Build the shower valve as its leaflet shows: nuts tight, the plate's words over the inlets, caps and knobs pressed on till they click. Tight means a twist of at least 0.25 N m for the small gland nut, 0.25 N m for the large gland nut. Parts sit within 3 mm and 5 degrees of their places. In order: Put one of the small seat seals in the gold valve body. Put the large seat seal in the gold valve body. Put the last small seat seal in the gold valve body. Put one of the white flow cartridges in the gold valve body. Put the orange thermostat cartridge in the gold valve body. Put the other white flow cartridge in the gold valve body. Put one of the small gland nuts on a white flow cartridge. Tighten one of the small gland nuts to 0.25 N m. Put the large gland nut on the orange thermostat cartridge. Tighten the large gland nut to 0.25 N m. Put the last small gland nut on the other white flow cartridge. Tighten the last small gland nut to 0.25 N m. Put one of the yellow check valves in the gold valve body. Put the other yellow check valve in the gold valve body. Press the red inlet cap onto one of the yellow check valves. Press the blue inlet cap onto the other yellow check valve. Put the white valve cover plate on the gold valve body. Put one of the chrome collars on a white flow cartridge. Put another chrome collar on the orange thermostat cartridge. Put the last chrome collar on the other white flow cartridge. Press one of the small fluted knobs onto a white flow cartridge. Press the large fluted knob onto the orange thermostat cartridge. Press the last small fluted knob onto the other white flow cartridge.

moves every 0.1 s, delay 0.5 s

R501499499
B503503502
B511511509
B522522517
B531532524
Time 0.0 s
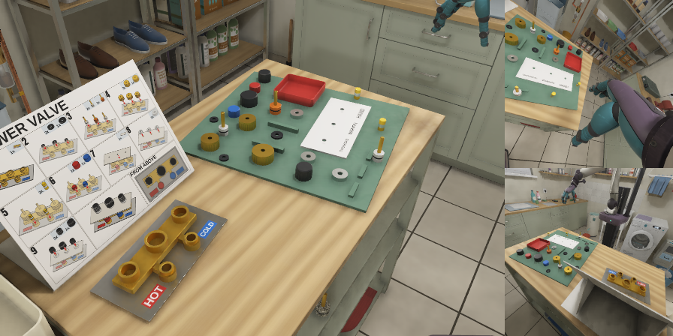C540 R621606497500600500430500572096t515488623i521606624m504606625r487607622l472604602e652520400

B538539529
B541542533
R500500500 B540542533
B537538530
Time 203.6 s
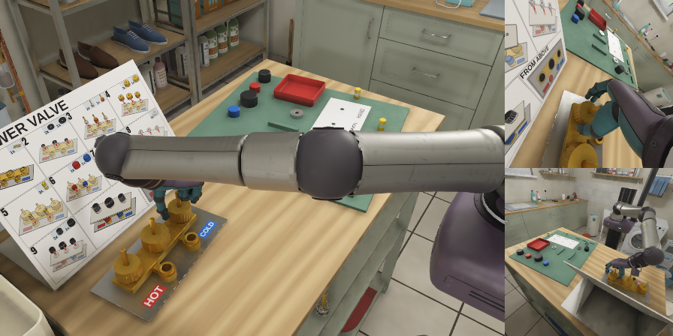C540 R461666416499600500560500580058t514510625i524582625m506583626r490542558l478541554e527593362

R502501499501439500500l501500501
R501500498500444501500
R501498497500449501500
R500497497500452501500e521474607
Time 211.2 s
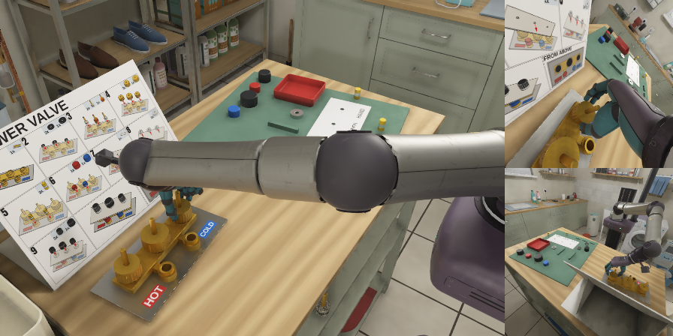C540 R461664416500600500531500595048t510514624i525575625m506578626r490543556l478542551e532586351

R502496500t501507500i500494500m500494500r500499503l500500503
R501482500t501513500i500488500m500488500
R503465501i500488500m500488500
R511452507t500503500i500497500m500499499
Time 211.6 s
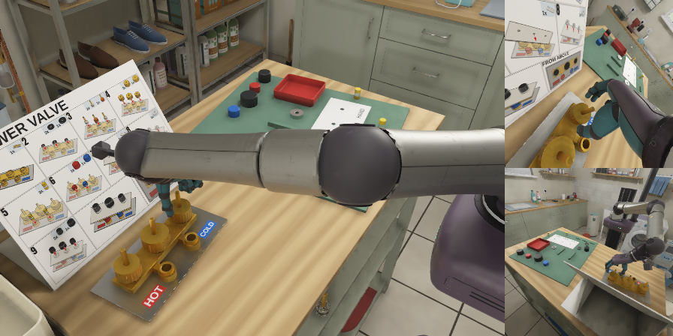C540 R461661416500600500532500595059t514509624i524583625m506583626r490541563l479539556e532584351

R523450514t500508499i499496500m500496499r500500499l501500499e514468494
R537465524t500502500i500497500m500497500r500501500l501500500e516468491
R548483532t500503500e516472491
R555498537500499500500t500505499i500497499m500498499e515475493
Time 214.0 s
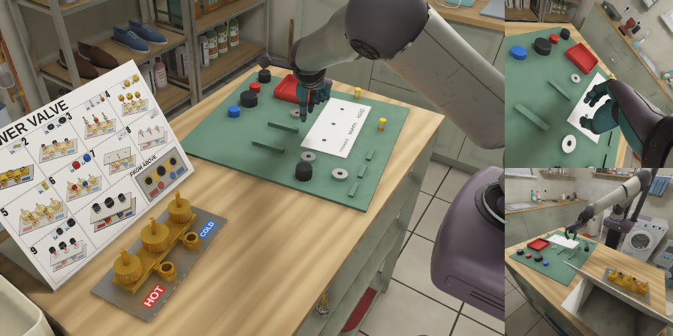C540 R537653490500600500529500596029t515525624i523569625m506569625r490540566l478539559e543553390

R544507552
R544507552
R543507553500499501500
R543507553
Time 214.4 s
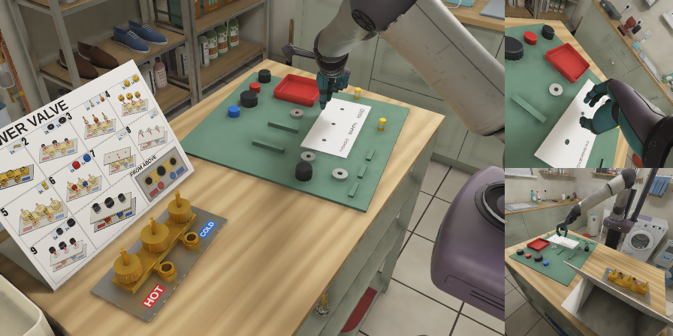C540 R551656509501600500528500596029t515525624i523569625m506569625r490540566l478539559e549553410

R542507550
R534508541
R525509529
R513506515
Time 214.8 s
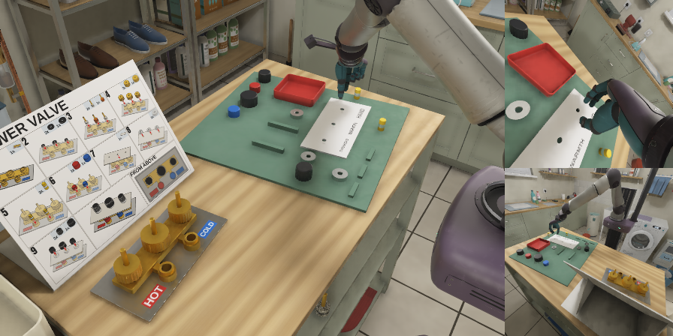C540 R564658526501600500528500596029t515525624i523569625m506569625r490540566l478539559e556555424

R506502506
R501500500501500500500
R501499499
hold
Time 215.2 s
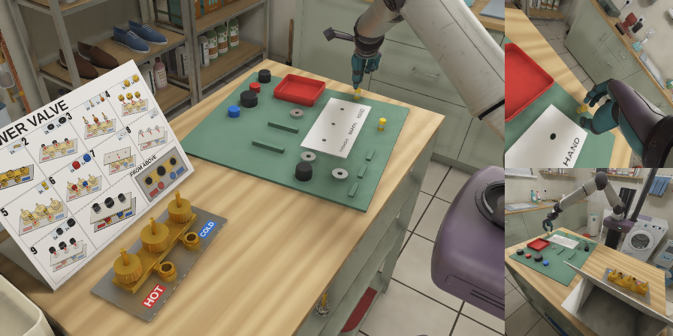C540 R578662543500600499527501596029t515525624i523569625m506569625r490540566l478539559e569562442

hold
hold
R500499498
hold
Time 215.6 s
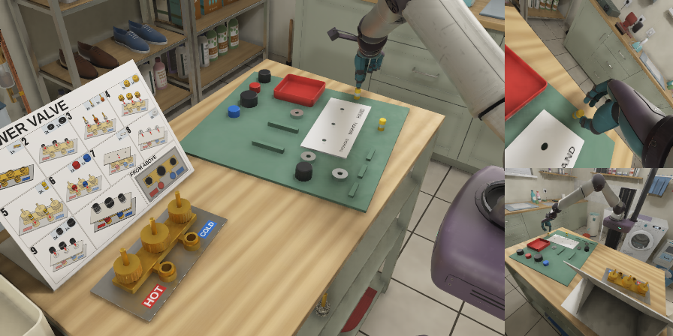C540 R580663545500600500527500596029t515525624i523569625m506569625r490540566l478539559e570563444

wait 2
R500505498
R500512497
R500515497
R500513498
R500507499
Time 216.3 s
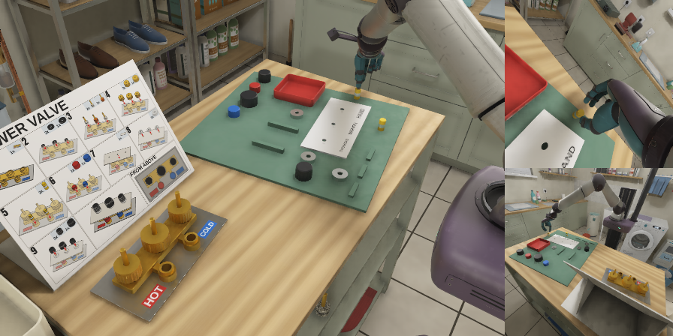C540 R580663545500600500527500596029t515525624i523569625m506569625r490540566l478539559e570563443

hold
hold
hold
R500501499t500506500i500496500m500495500
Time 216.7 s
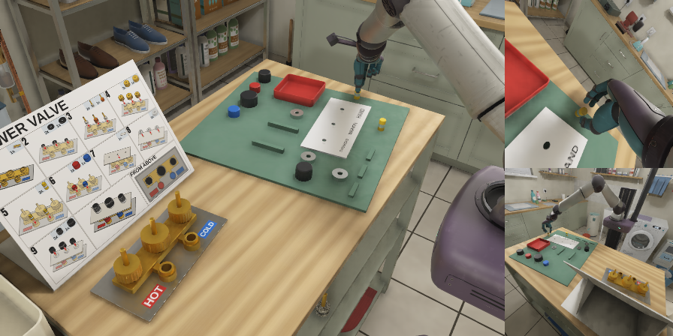C540 R579666544500600500527500596029t515525624i523569625m506569625r490540566l478539559e569564444

R500502499
Rm500495500
Rt500505500i500496500m500495500
R501499499t500504500i500496500m500495500
Rt500504500m500495500
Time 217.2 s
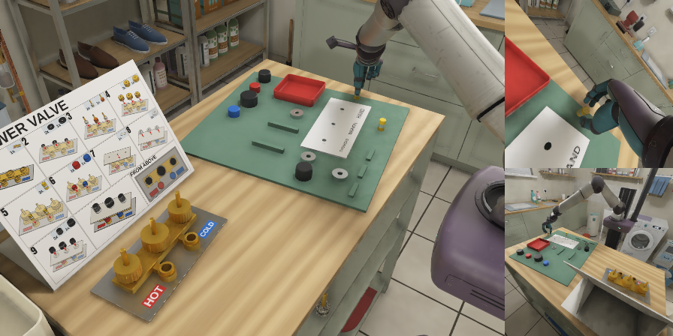C540 R579668544500600500527500596029t515525624i523569625m506569625r490540566l478539559e569566445

Rt501500500i500496501m500499500
Ri500496500m500500499
Rt500500499i500495500
R500498499t500503499i500498499m500498499
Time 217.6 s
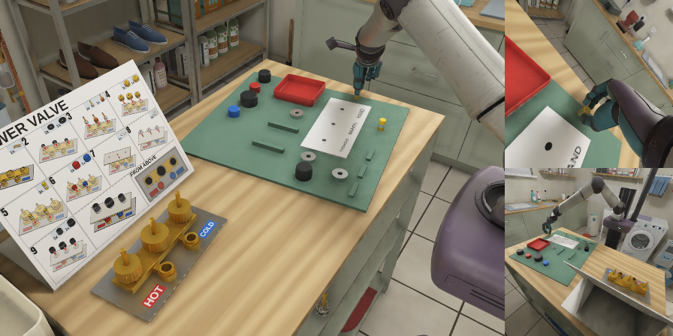C540 R579669544500600500527500596016t515532625i523563625m506562626r490540566l478539559e569566445

R500488499t500509498i500497499m500496499r500500499l500500499
R500479499t501513497i499496498m500494498r500500497l501500497
R501480499t501513496i499495498m500494498
Rt501513496i499494498m500493497r500500497l501501497
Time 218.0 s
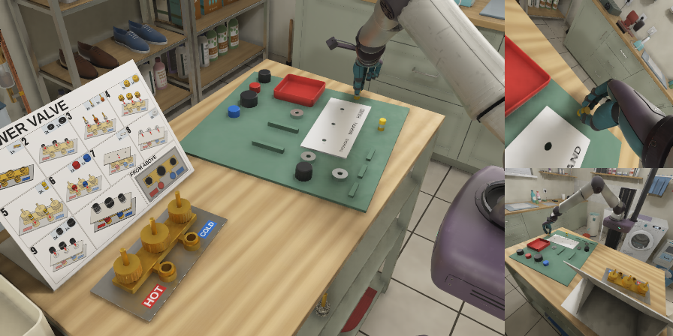C540 R579669544500600500527500596014t515532625i524559626m506561625r490540566l478539559e569566445

Rt501512496r500500497l501501497
hold
Rr500500497l500500498
B500499500
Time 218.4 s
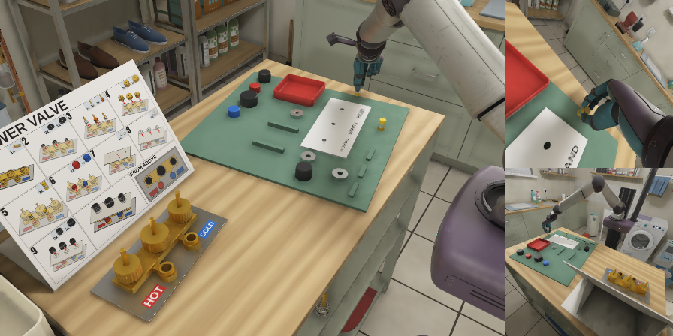C540 R579665544500600500527500596011t515534624i524559625m506560625r490540564l479539558e569564444

Rr500501497l500500498 B500491500
B500477500
R502500501 B499462500
Rr500501498l500501499 B499450500
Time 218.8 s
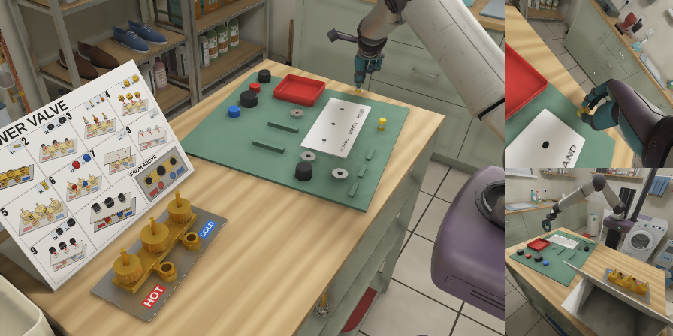C540 R579663544500600500527500596010t515534624i524558625m507560625r490540561l479540554e570563443

B499444500
B499445500
Rt502512497r499501499l500501499 B499452499
B499463499
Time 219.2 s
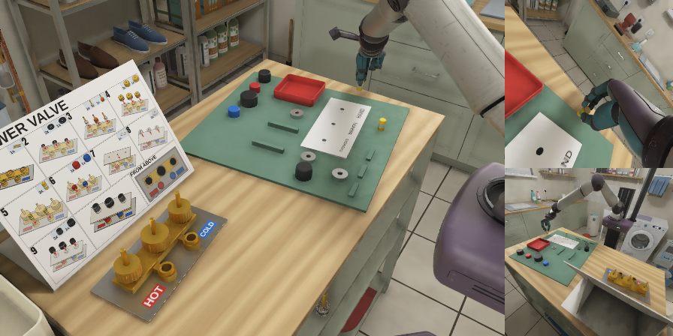C540 R582663549500600500527500596010t515534624i524558625m507560625r490541558l479540552e572563446

B500478500
hold
hold
hold
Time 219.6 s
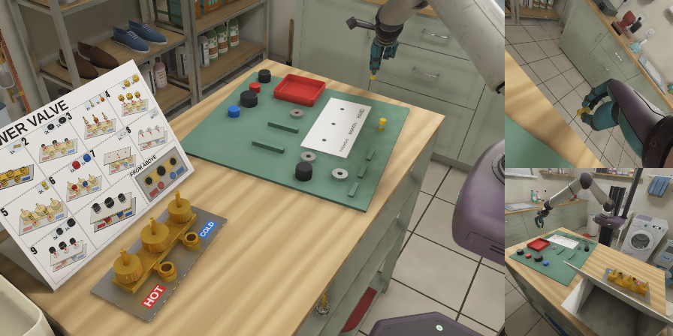C540 R597663568500600500527500596010t515534624i524558625m507560625r490541557l478541552e586563464

hold
hold
hold
hold
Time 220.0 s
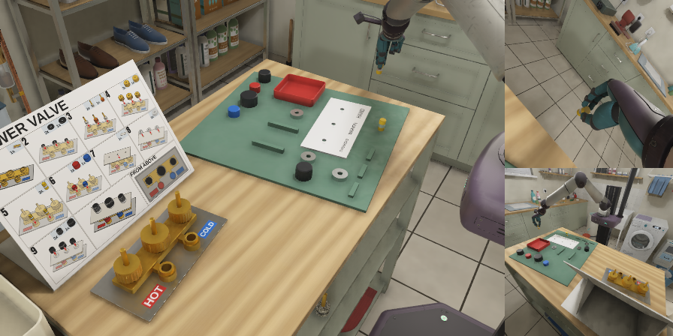C540 R602663574500600500527500596010t516534625i524558625m507560625r490542556l478542551e592563473

hold
R493493488500496500500
R484488477500491500500
R472488462500484500500
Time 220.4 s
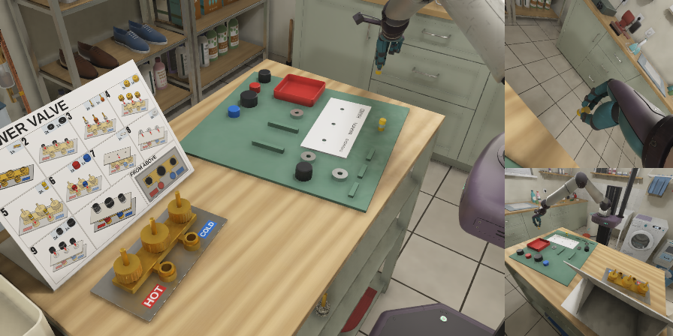C540 R602663574500600500527500596010t516534625i524558625m507560625r490542556l478542551e592563473

R465493452500480500500
R461497445500478500500
R459499443500477500500
R458499443500477500500
R459499444500477500500
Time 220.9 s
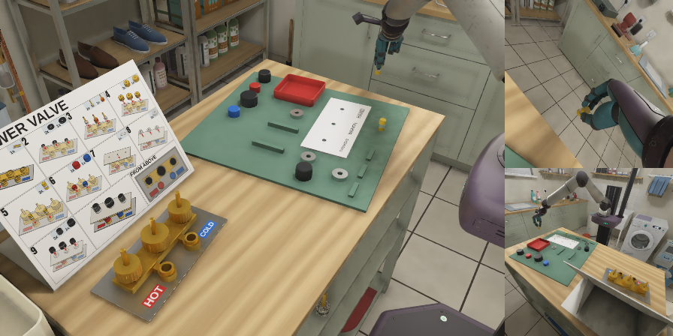C540 R600662571500600500523500597010t516534625i524558625m507560625r490542556l478542551e592559471

R459499444500477501500t501514495i498493498m499492496r500501500
R459499444499477501500t501513496i498494498
R459499444499477501500t501512496m499493497
R459499444499477500500t501513496i499493498m500492497
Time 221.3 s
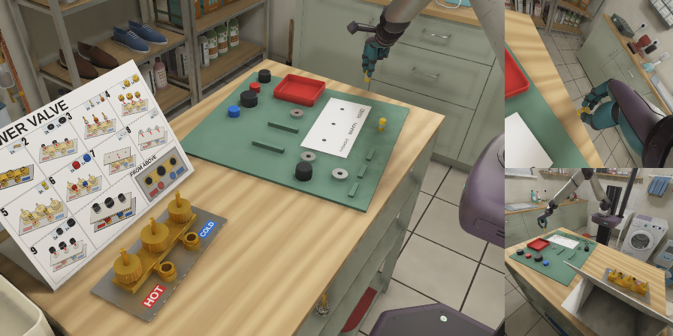C540 R587660554500600500499500600010t516534625i524558625m507560625r490542556l478542551e595548462

R459499443500477500500t502515495
R459499443500476500500t501514496
R459499444500476500500t501512496i499494498m500493497
R460499444499477501500
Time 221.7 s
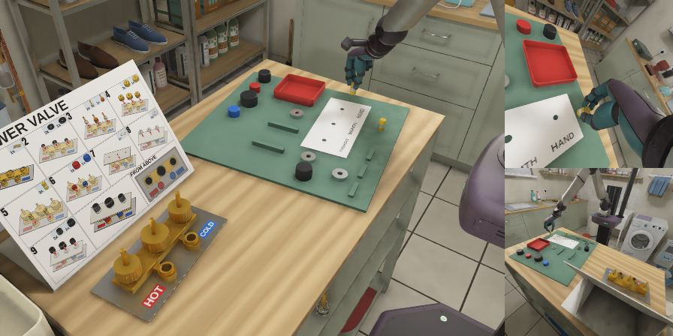C540 R570660532500600500468500595010t516534625i523559626m506559625r490543556l478542551e601538454

R459499444499477501500t501514495
R460499444499477501500t501513496
R459499444500477500500t501512496m499493497
R460499444500477500500t501513496
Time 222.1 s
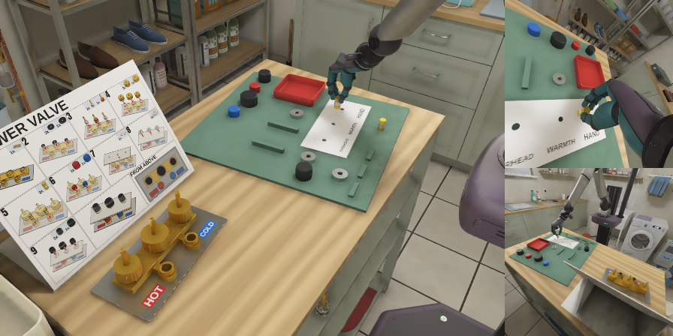C540 R558660514501600501445500584010t516534625i524558626m506559625r490543556l478542551e603535451

R459499443500477500500t501512496
R460499444499477500500
R460499444499477500500
R460499445499477501500t501513496
